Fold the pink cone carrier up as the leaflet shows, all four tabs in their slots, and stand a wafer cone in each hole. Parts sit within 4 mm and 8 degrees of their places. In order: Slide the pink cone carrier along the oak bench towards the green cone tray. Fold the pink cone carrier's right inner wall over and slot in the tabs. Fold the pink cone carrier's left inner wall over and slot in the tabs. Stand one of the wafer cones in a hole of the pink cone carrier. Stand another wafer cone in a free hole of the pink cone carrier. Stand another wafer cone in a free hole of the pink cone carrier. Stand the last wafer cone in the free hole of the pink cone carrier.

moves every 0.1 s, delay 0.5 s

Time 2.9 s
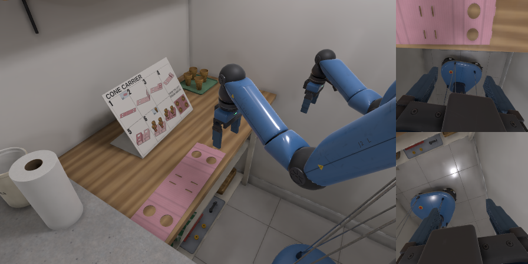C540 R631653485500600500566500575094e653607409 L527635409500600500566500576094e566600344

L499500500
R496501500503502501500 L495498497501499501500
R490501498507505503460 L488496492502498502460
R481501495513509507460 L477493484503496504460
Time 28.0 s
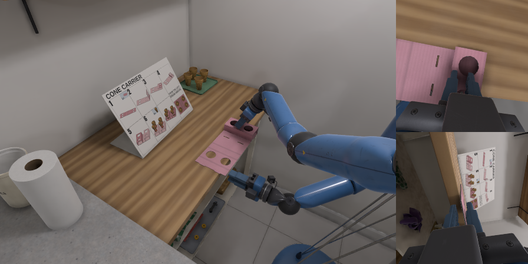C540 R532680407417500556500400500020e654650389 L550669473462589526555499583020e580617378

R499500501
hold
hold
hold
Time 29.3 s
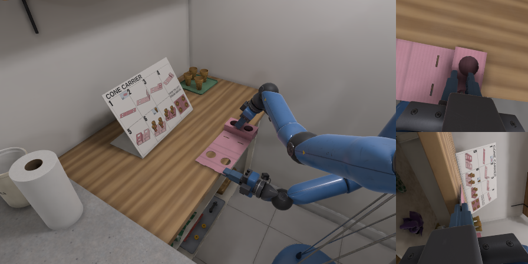C540 R528678411417500556507401510002e651650389 L550669473462589526555499583020e580617378

R507480511464500525500
R508481513463500525500
R509483514463500525500
R510485516463500525500
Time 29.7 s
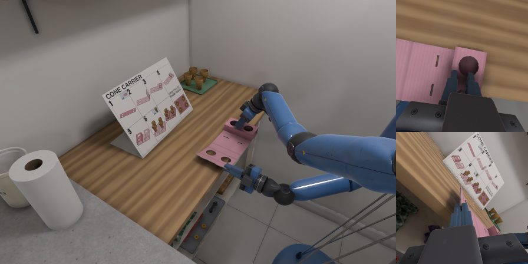C540 R529671413417500556533419549002e655650389 L550669473462589526555499583020e580617378

R511487517463500525500
R511488518463501525500
R512491518463501525500
R513493519463500525500
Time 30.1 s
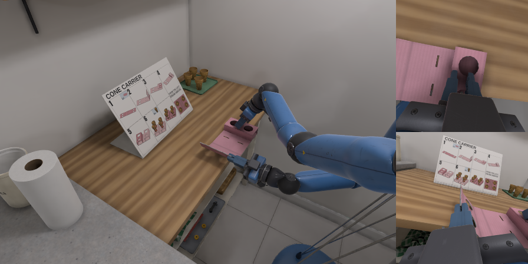C540 R533663418417500556554474580002e660650390 L550669473462589526555499583020e580617378

R513496519463500525500
R512498519463500525500
R512501519463500525500
R512502519463501525500
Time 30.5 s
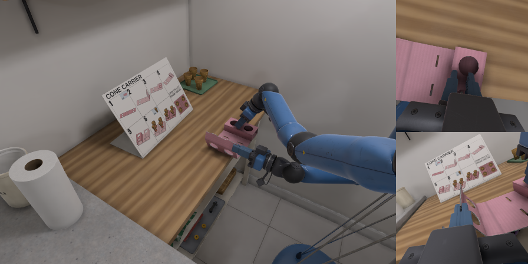C540 R538658426417500556551541575002e666650390 L550669473462589525555500583020e580617378

R512505518464501524500
R511507517465500524500
R510509516465501524500
R509510514466501523500
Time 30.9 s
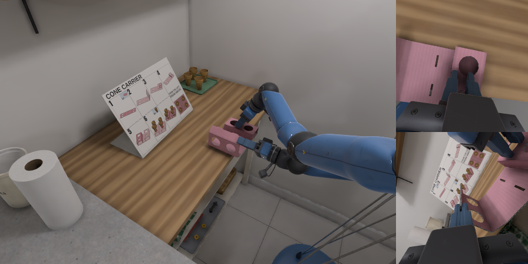C540 R544657434417500556525589538002e671649388 L550669473462589526555500583019e580617379

R508511513468501522500
R507512512469501521500
R506511510470502520500
R505512509471502519500
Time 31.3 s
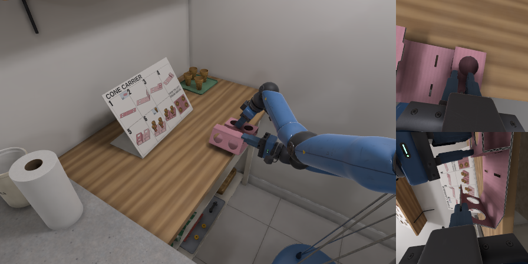C540 R549660441417500556490598486002e673649385 L550669473462589526555500583019e580617379

R505513508472501518500
R505514508473501517500
R504513507475501516500
R503512506478501514500
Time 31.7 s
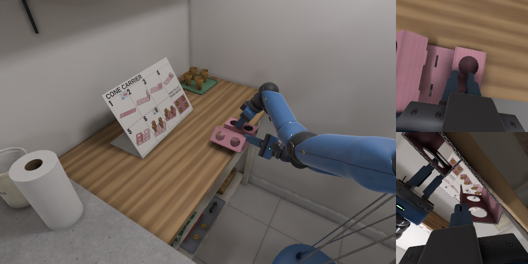C540 R552664446417499556462574444002e673649384 L550669473462589526555500583019e580617379

R503510505481501512500
R502509504485501510500
R502508504488501508500
R501506503490501506500
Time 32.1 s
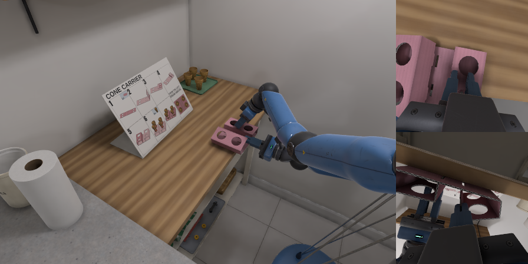C540 R554670448417499556447531421002e672649383 L550669473462589525555500583019e580617378

R501504502493501504500
R501503502495501503500
hold
hold
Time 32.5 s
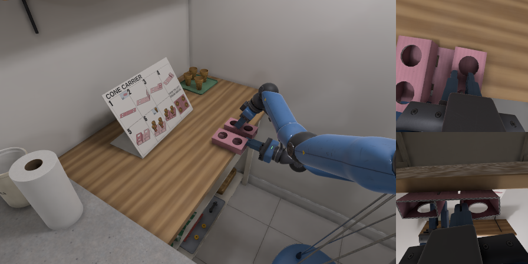C540 R554673449417499556444509418002e671649383 L549669473462589525555500583020e580617378

R501502502
R501504502
hold
R501503503
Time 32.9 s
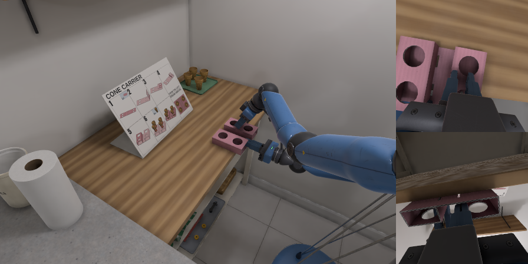C540 R554674449417499556444500417002e671649384 L549669473462589526555500583020e580617378

R502503503
R502504504
R502504504
R502504504
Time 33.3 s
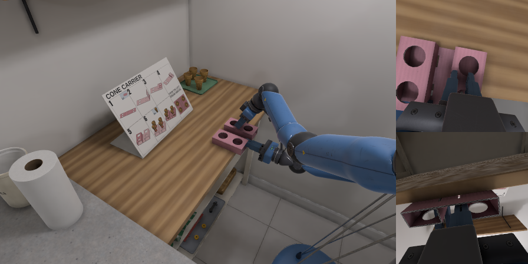C540 R554675449417499556444500417002e671649384 L549669473462589526555499583020e580617378

R503504505
hold
R501503503 L499504498
R500503501
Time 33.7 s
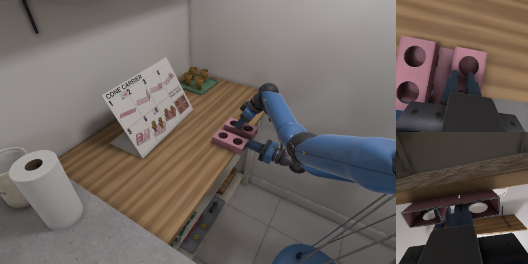C540 R555675450417499556444500417002e671649384 L549669473462589526555499583020e580617378

R500503501
hold
hold
R500502501 L499497499
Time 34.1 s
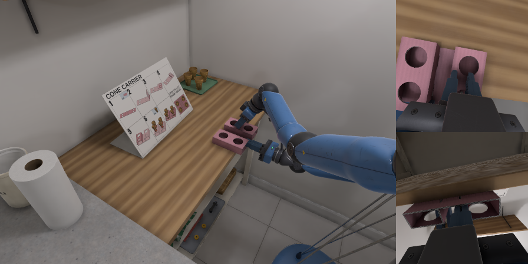C540 R555676450417499556444500417002e671649383 L550669473462589526555499583020e580617378

R499500501 L498488497
R495500503 L496477493501499500500
R490500507 L494474484502498500500
R484500510 L490482470502496499500
R480501512500499499500 L485492459503494499500
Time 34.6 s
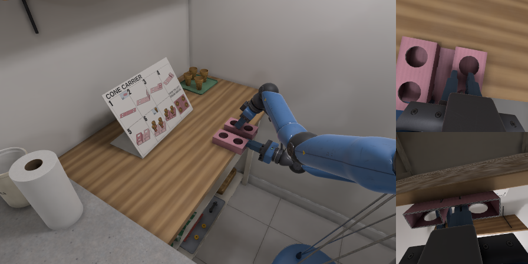C540 R555676450418499557443500418002e671649384 L550669473462589525555500583020e580617378

R482501511 L484498452503493499500
R487501509500500500515 L485501449503493499500
R494501505500500500510 L486502448502493499500
L488502449502493499500
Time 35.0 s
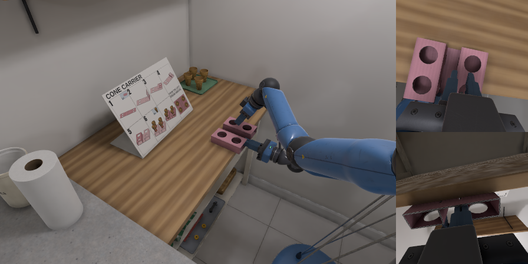C540 R552675453418499557443500418002e666650386 L548660468462589526554498584020e579624372

L488501449503493500500
L487501448503493501500
L487501448503493501500
L487501448504494501500
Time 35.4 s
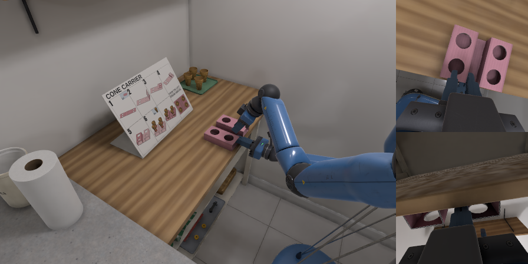C540 R545676457417499556444500417007e660650389 L540659444461588527544492590020e578637355

R503500498 L486501448505494502500
R508500495 L486501449505493503500
R515499491 L486499449505493504500
R521499487 L485498449506493504500
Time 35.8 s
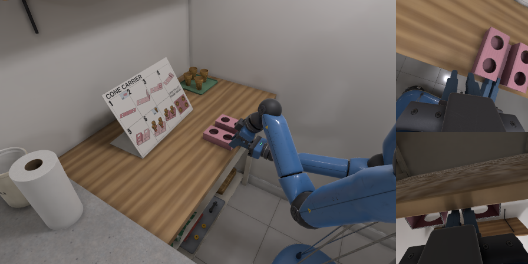C540 R545676457417500556444500417012e660650389 L535659421458587528535487593020e579645337

R527499482501500499500 L485498449506493505500
R530497481502500498500 L485498450506493507500
R526492485507499495500 L485498450507492508500
R518486492514498490540 L485497450507492509500
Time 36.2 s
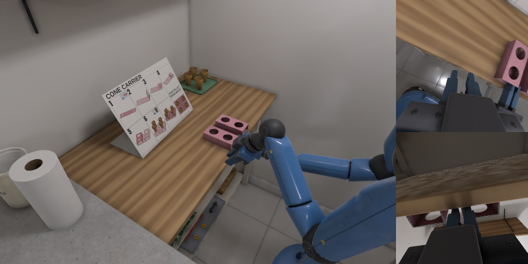C540 R547676455417500556444500417012e664650387 L529659402453583530528481594020e584650317

R510483501520498485540 L485498452507492510500
R505482508523498481540 L487499455507492510500
R503485511524498480540 L491499467505494508500
R503488511523499479536 L495499480503496506500
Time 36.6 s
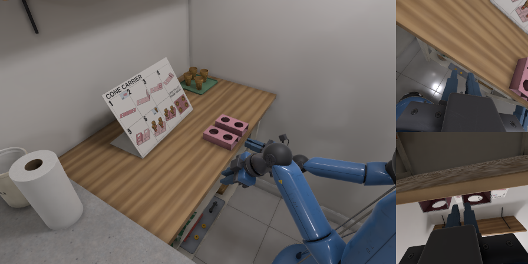C540 R559675448417501556444504417012e676648381 L522658379443576533520474594020e595649297

R502490510522498479500 L497500490
R501490509523496478500
R501491508523495478500
R500492508523495478500 L500500500
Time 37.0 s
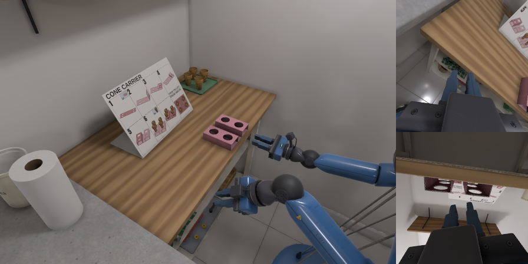C540 R563667449416504554453542423035e679647377 L517658359430564533513466593020e612643284

R499493508523494477500
R498493508523493477500
R497493508523492478500
R495494509523491478500
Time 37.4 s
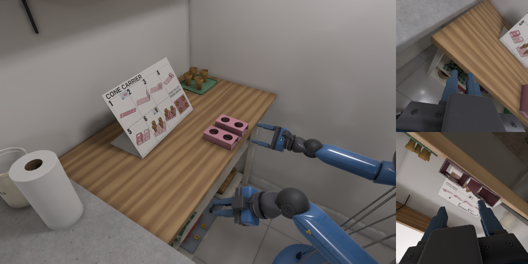C540 R564663453416514553476578443063e678647376 L515657355427560532512465593020e615642283

R493493512523490478500
R493493514523489478500
R491492516522488479500
R490492518522488479500
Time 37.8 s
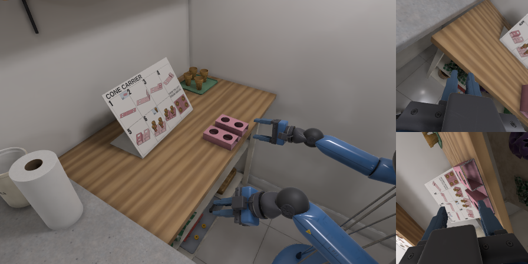C540 R564660457418524552511596474063e674648377 L516657355427560532512465593020e615642283

R488492521522488479500
R487492524522487479500
R485493528521486479500
R483494531520485478500
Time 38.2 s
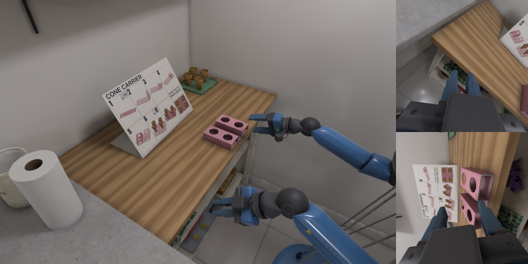C540 R560656463420535548547586516063e666649383 L515657355427560532512465593020e615642283

R483494535519485478500
R482494537517484478500
R482496539515483477500
R483497538513483478500
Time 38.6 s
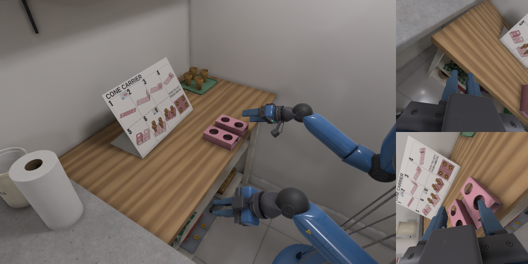C540 R555653472423543546563561548063e654650394 L516657355427560532512465593020e615642283

R487498530509487483500
R492499520505491489500
R496499509502495494500
hold
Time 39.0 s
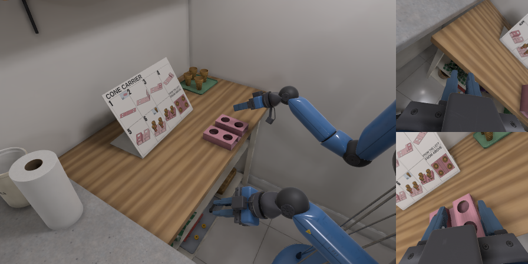C540 R547651488429556542562522576063e638645411 L515657355427560532512465593020e615642283

hold
hold
hold
hold
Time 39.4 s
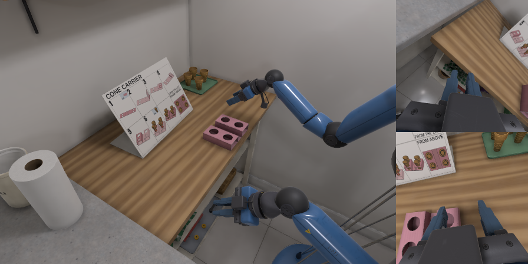C540 R542651500436567536549499587063e629639423 L515657355427560532512465593020e615642283

hold
hold
hold
B501499500
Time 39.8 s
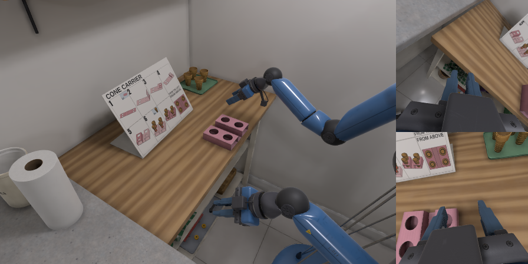C540 R542651500436568536548499587063e629639423 L515657355427560532512465593020e615642283

B504495502
B509488505
B515481507
B521475509
B526469511
B529464513
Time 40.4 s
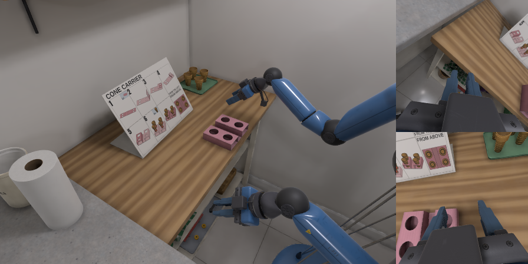C540 R542650500436568536549499587063e629639424 L515657355427560532512465593020e615642284

B533460515
B536457516
B537454517
B538453518
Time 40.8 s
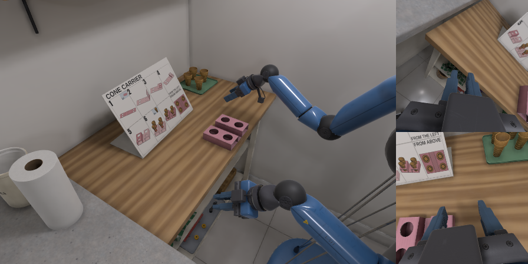C540 R538650511435568534546499589063e627639437 L515657366426560530509464593020e617642297

B539453518
B538454517
B536456516
B534458516
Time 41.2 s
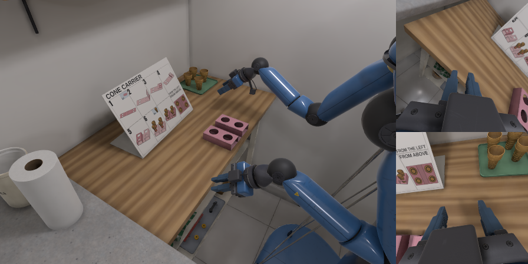C540 R530650531433568531542499591063e623639461 L515657384425560527505465593020e619642320

B531462514
B527467512
B523472510
B518478509
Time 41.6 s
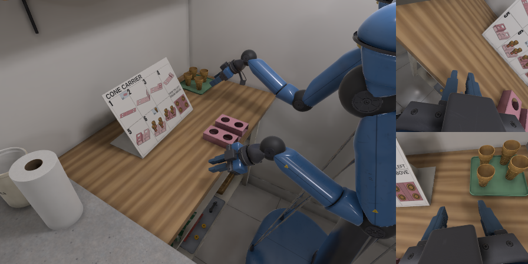C540 R521651549432568528537499593063e616639486 L513657402424560523500465594020e620642346

B512485506
B506492503
R501497497
hold
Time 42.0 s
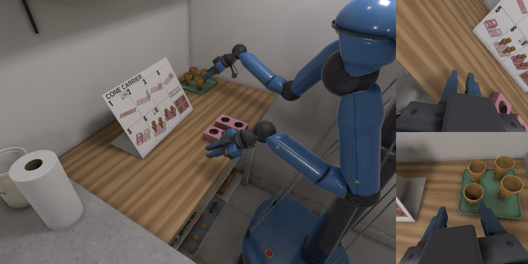C540 R512651567431568525533499594063e611639505 L510657420423560519496465594020e620642365

hold
hold
hold
R500504503
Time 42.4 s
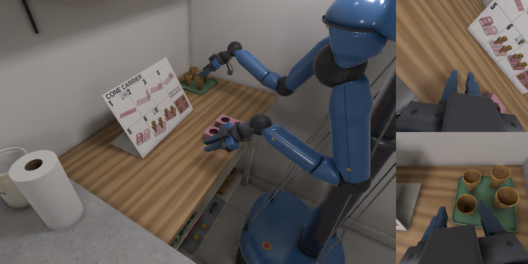C540 R509651571431568524532499595063e609639510 L510657424422560518495465593020e620642370

R501507503499500499500
R501510504
R501512505499501499500
R502512505
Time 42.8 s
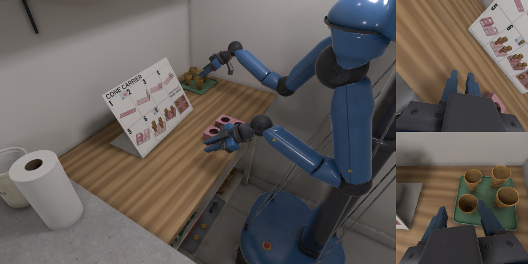C540 R510650570431568524532499595063e609639510 L510657423422560519495465593020e620642370

R501509504
R501505502
hold
R500499500
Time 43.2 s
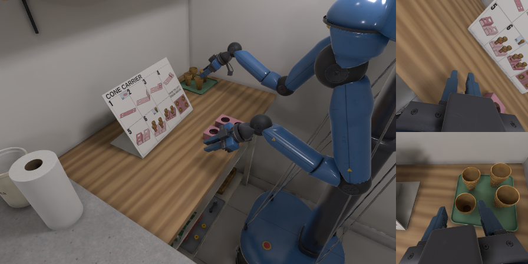C540 R510654572431569523532500595063e609639511 L510657423422560519495465593020e620642370

hold
R499501500
R495505501
R491509503
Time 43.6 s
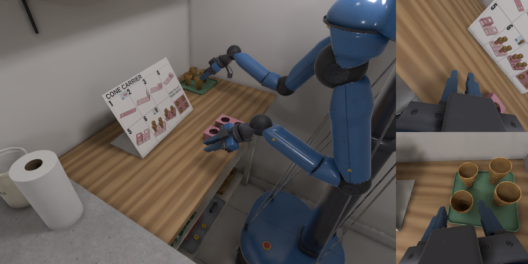C540 R510658573432569523533500595063e610639511 L510657423422560519495465593020e620642370

R486513505
R484516505500500499497
R487512504
R492508502
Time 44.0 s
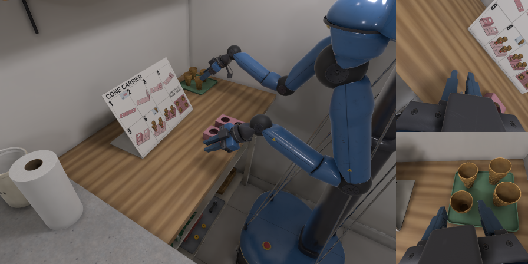C540 R510658573432569523533500595063e609639511 L510657423422560519495465593020e620642370

R497503501500500501497
hold
R501499500500500500497
hold
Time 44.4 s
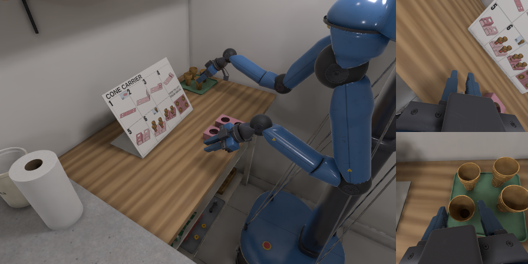C540 R504664575433570523533500595063e605636513 L510657423422560519495465593020e620642370

R500500500500500500497
hold
R500500500500500500497
hold
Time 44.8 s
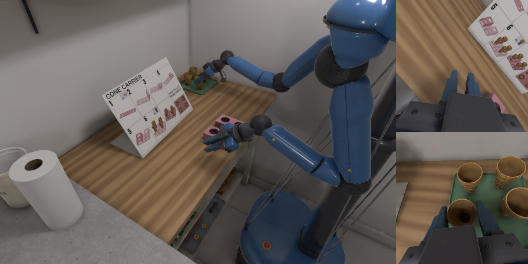C540 R502665576432570523533500595054e605636513 L510657423422560519495465593020e620642370

hold
R500495500
R500489499
R501480495
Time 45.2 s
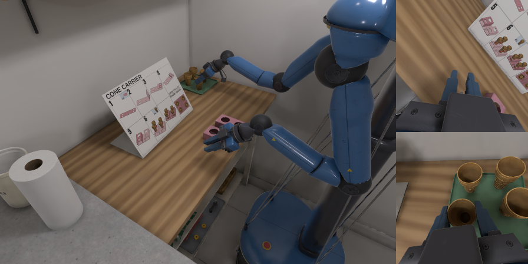C540 R502665576432570523533500595050e605636513 L510657423422560519495465593020e620642370

R502473489
R503474477
R505480465500499500500
R506488456500497500500
R507496451500496500500
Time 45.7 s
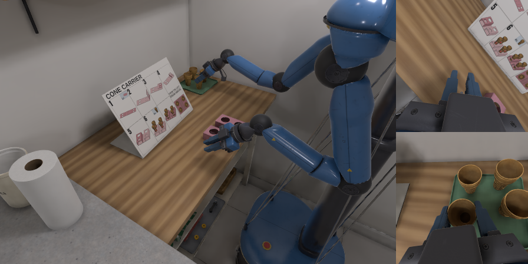C540 R502662575432570523533500595050e604636513 L510657423422560519495465593020e620642370

R508500450500496500500
R508500449500496500500
R507500449500496500500
R507500449499496500500
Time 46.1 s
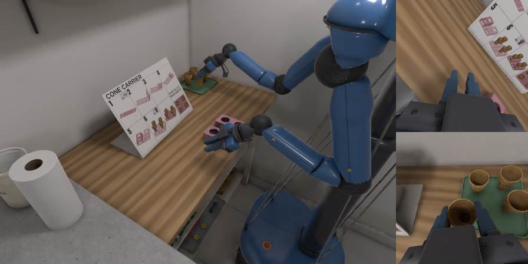C540 R504652563432570523532500595050e607639507 L510657423422560519495465593020e620642370

R507500449499496500500
R507500449500496500500
R508500449500496500500
R508500450500496500500
